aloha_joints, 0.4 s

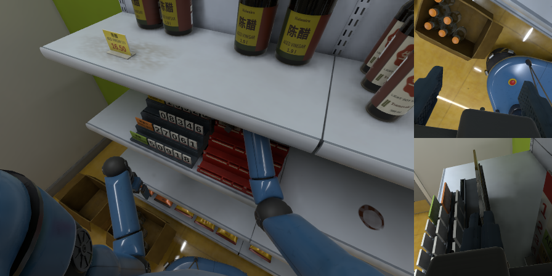R joints -22 35 89 51 -73 -43, 623 180 1091, 26 90 -34, 96 -28 0, 4. L joints 32 -5 115 0 -110 -28, 349 386 786, 0 0 -100, 7 -100 0, 94. Torso joints 636. Base. Head 13 51. Camera 105 17 1556, 62 14 -78, 22 -98 0
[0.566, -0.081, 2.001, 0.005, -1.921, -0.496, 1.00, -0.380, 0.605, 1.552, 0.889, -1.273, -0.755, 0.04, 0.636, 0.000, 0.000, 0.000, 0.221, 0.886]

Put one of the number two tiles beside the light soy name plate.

[0.567, -0.082, 2.002, 0.005, -1.921, -0.497, 1.00, -0.380, 0.618, 1.577, 0.880, -1.298, -0.724, 0.00, 0.636, 0.000, 0.000, 0.000, 0.221, 0.886]
